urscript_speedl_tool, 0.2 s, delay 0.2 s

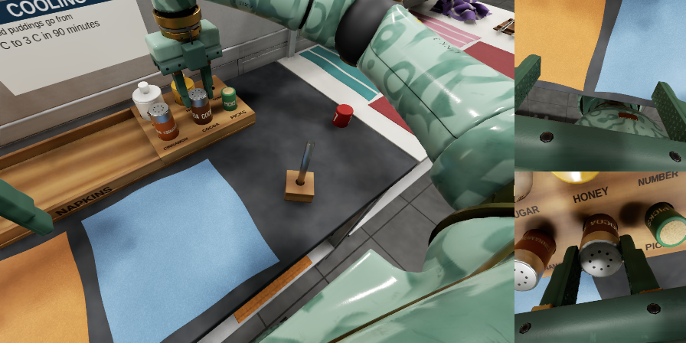R -120 292 396, 0 100 -1, 82 1 57, 39. L -256 205 56, 0 100 0, 82 0 57, 110. Base. Head -34 54. Camera 386, 0 81 58, 100 0 0

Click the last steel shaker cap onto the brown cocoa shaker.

speedl(in_tool([0.000, 0.000, 0.000, 0.00, 0.00, 0.00]), a=5) # right
rq_move(133) # right
speedl(in_tool([0.000, 0.000, 0.000, 0.00, 0.00, 0.00]), a=5) # left
rq_move(0) # left
set_base([0.000, 0.000, 0.00])
set_head([0.00, 0.00])
